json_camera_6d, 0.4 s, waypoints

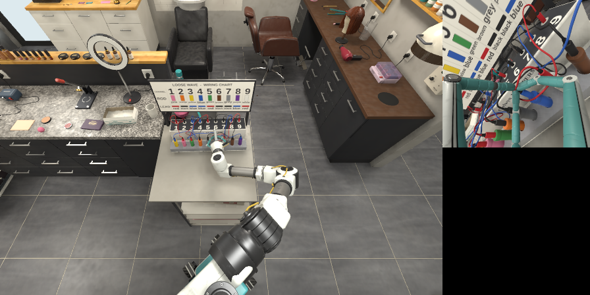R -39 -97 1273, -9 -61 79, 11 78 61, 3, tips 0 -9 166, 6 3 166, -7 3 166. Base. Head -42 57. Camera 2043, 0 -53 -85
{"arm": {"position": [-0.039, -0.097, 1.273], "rotation": [0.990, -0.141, 0.008, 0.106, 0.781, 0.615], "gripper": 0.003, "thumb": [0.000, -0.009, 0.166], "index": [0.006, 0.003, 0.166], "middle": [-0.007, 0.003, 0.166]}, "base": [0.000, 0.000, 0.000], "head": [-0.725, 1.003]}

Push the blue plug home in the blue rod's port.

{"arm": {"position": [-0.038, -0.089, 1.286], "rotation": [0.990, -0.141, 0.008, 0.107, 0.782, 0.615], "gripper": 0.000, "thumb": [0.000, -0.003, 0.163], "index": [0.000, 0.000, 0.163], "middle": [-0.001, 0.001, 0.163]}, "base": [0.000, 0.000, 0.000], "head": [-0.723, 1.003]}
